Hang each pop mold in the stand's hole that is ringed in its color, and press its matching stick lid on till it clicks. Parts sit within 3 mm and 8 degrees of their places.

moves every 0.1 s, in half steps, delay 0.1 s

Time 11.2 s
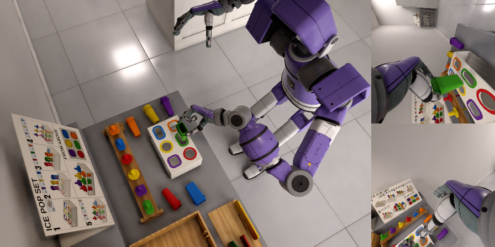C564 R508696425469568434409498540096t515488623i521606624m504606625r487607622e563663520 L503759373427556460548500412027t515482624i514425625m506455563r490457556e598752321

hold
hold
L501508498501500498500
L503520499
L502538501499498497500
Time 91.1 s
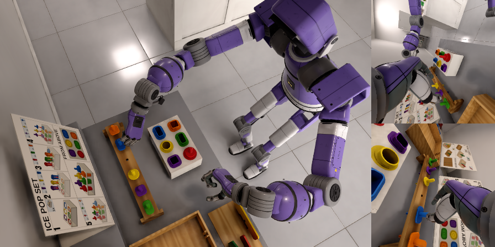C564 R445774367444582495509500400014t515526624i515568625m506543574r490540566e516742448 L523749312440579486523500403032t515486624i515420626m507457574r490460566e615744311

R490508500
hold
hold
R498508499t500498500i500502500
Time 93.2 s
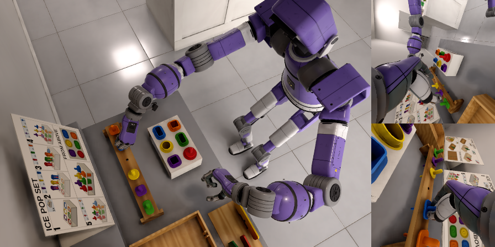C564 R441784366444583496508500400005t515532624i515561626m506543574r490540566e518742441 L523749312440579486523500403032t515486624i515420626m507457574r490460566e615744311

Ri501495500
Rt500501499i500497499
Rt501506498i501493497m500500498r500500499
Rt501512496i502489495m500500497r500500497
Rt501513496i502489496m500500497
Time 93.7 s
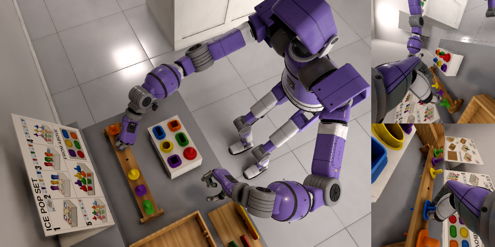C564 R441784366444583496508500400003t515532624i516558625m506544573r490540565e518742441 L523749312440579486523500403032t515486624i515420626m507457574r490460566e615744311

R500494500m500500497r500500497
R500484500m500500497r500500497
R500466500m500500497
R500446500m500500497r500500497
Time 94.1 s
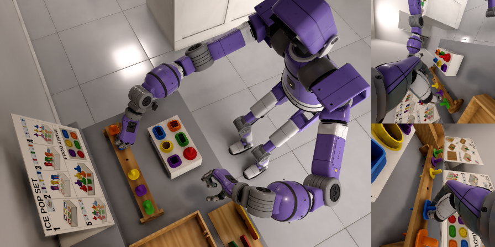C564 R441782366444582496508500400003t515533624i516558625m507544569r490540561e517741442 L523749312440579486523500403032t515486624i515420626m507457574r490460566e615744311

R505428503
R517418507m500500497r500501497
R540420513500498500500e484492547
R564430523m500500497
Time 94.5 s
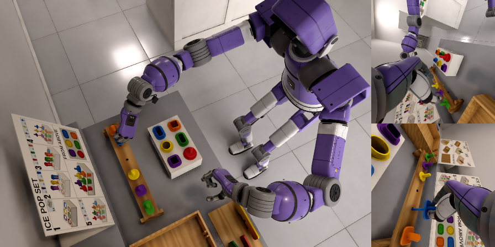C564 R443766367443582496508500400003t515533624i516558625m507544566r490541557e514738448 L523749312440579486523500403032t515486624i515420626m507457574r490460566e615744311

R588452532r500501499
R601474536501498498500
R607490538m500501498r500502499
R600508535501498498500
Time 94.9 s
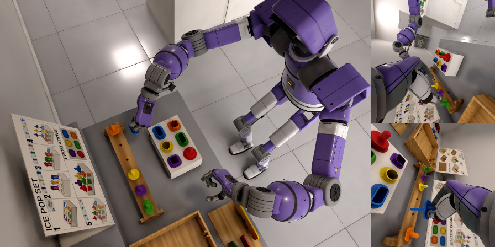C564 R463756374443582495509500400003t515533624i516558625m507544564r490542556e513744464 L523749312440579486523500403032t515486624i515420626m507457574r490460566e616743311

R583518528
R555520519501498498500
R530516509
hold
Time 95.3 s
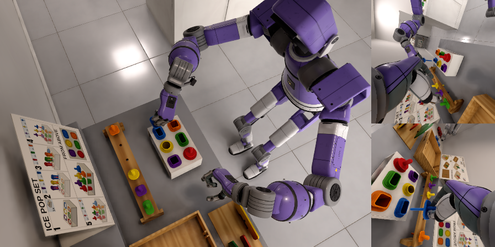C564 R479759379443582494510500401003t515533624i516558625m507545562r490543556e515749471 L523749312440579486523500403032t515486624i515420626m507457574r490460566e616743311

hold
hold
R501510498498500499500
R501522498497502498500
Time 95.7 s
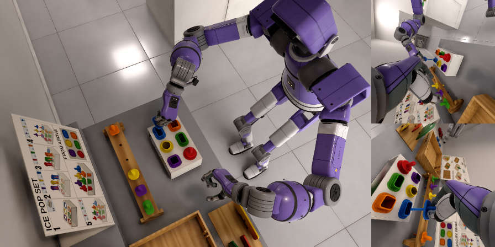C564 R479760380443582494510500401003t515533624i516558625m507545562r490543556e516750472 L523749312440579486523500403032t515486624i515420626m507457574r490460566e616743311

R500540500497504498500
R501554498497504501500
R501560498499504502500t502512496
R500558500
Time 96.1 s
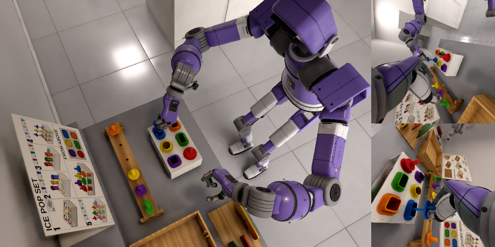C564 R479769379444582494508498400003t515533624i516558625m507545562r490543556e519756473 L523749312440579486523500403032t515486624i515420626m507457574r490460566e616743311

R500544500
R500532500
R500520500
R500510500
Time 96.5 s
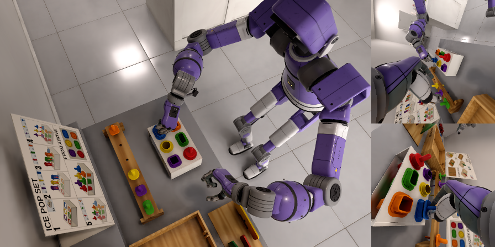C564 R479778379443582495507498400003t515534624i516558625m507545562r490543556e521759474 L523749312440579486523500403032t515486624i515420626m507457574r490460566e615743311

R500504500
hold
hold
R500508500
R500514500
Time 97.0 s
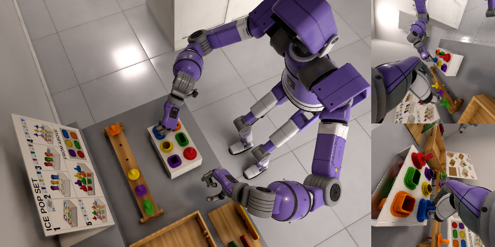C564 R479779379443582494507498400003t515534624i516558625m507545562r490543556e521759474 L523749312440579486523500403032t515486624i515420626m507457574r490460566e616743311

R502518501t503511497
R500520500
hold
R500516500
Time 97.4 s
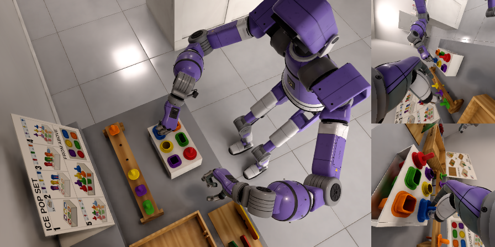C564 R479779379443582494507497400003t514533624i516558625m507545562r490543556e521760475 L523749313440579486523500403032t515486624i515420626m507457574r490460566e616743311

R500508500
R500496500
R500490500
R501486498
hold
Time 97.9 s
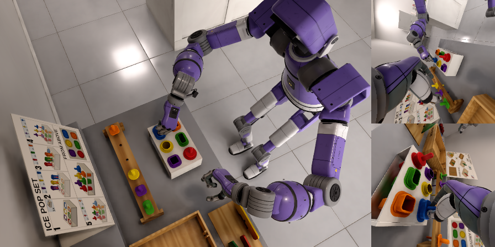C564 R479778379443582495507498400003t516533624i516558625m507545562r490543556e520759474 L523749312440579486523500403032t515486624i515420626m507457574r490460566e615743311

hold
hold
R500508500
R500514500
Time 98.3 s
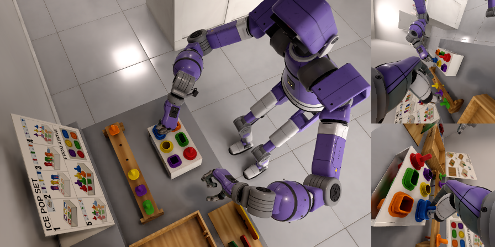C564 R479777379443582494507498400003t516533624i516558625m507545562r490543556e520759474 L523749312440579486523500403032t515486624i515420626m507457574r490460566e615743311

R500510500
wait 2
Rt501506498i500495498
Rt501500500i501500500
Rt500499500i500501500
Rt500499500i500502500
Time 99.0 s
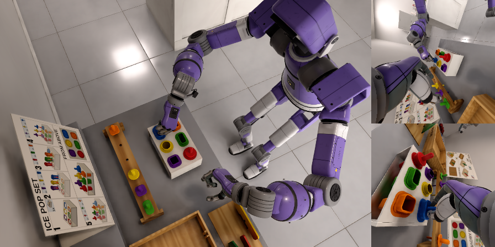C564 R479779379443582494507498400006t515531624i516559625m507545562r490543556e521759474 L523749312440579486523500403032t515486624i515420626m507457574r490460566e616743311

R500502500t500498500i499502500
Rt501497500i500503500
Rt501494500i500506500m500499504r500498504
Rt501493500r500497506
Rt500493500i499504500m500499507r500497507
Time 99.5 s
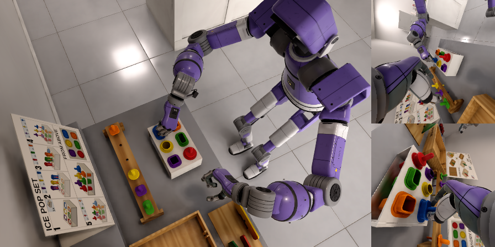C564 R480779379443582494507498400012t515527624i516565625m507544565r490541559e521759474 L523749312440579486523500403032t515486624i515420626m507457574r490460566e616743311

Rt500495501m500500506r500499506
R500494500m500500506
R500484500t501498501m499500504r500500502
R493468500t501502500r500500501
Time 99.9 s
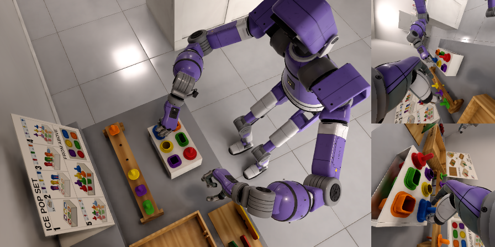C564 R480778379443582495507498400018t515522625i515567625m507543573r490540565e520759474 L523749312440579486523500403032t515486624i515420626m507457574r490460566e615743311

R483452500t500504500m500500502e482470495
R457448502500502500500
R424454504501506498500
R397474504501506498500
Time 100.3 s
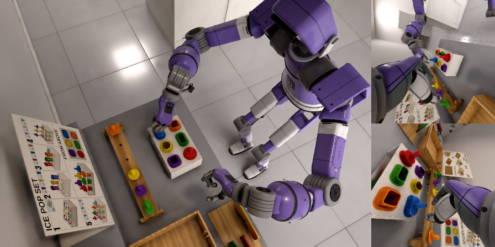C564 R470768380444583496505499400014t515526625i515567625m507543574r490540566e516751471 L523749312440579486523500403032t515486624i515420626m507457574r490460566e615743311

R380496504502506501500
R379516506502506501500
R389530506502506501500
R409534505502506501500
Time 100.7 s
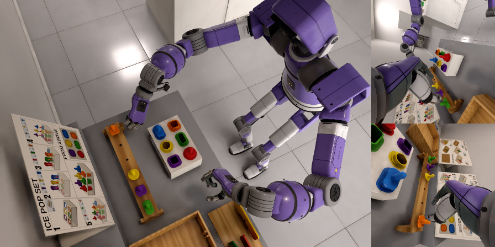C564 R445770381444583500501500400014t515526625i515567625m507543574r490540566e514744461 L523749312440579486523500403032t515486624i515420626m507457574r490460566e615743311

R442532503
R469522503501502503500
hold
R497502501
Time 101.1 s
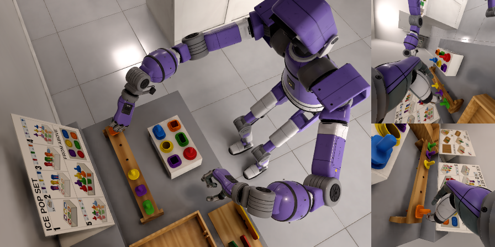C564 R436774382444583501499501400014t515526625i515567625m507543574r490540566e514742456 L523749312440579486523500403032t515486624i515420626m507457574r490460566e615743311

R500502500
hold
hold
R497508501t500498500i500502500
R494516501
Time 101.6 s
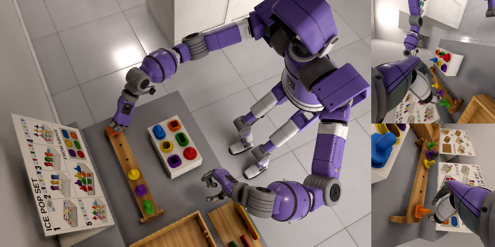C564 R436775382444583501499501400014t515526625i515567625m507543574r490540566e514742455 L523749312440579486523500403032t515486624i515420626m507457574r490460566e615743311

R491524499t500499500
R488530499
R490530500
R491526499
